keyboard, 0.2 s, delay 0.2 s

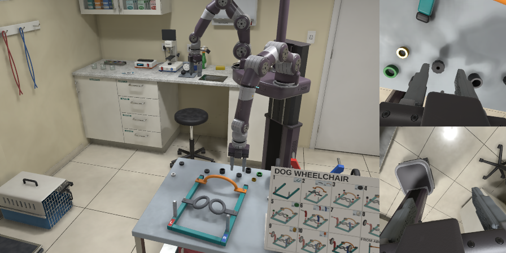R 24 563 1933, 0 100 0, -47 0 88, 94. L 213 838 1237, 0 100 -2, -97 0 22, 45. Base. Camera 898, -1 44 90, 100 2 0

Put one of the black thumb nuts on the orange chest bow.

L> d2 f1 w2 q1
